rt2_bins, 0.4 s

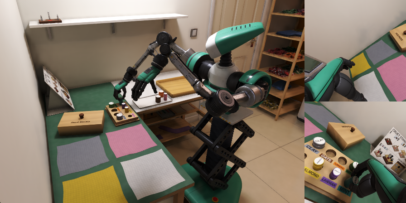R 479 -555 86, 1 1 -100, 99 -10 0, 19, tips 16 29 124, 24 62 125, 5 64 126, -10 43 56, -22 42 51. L 566 -4 375, 0 1 -100, -100 0 0, 96, tips 15 12 123, 21 -106 124, 4 -106 125, -13 -107 122, -28 -104 102. Base. Camera 992 795 815, -45 -76 -47, -86 50 0

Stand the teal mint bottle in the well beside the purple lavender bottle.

0 128 128 126 128 128 128 244 128 128 128 128 128 128 128 128 128 128 128 128 128 128 128 128 128 128 128 128 128 0 128 128 128 128 128 128 128 128 128 128 128 128 128 128 128 128 128 128
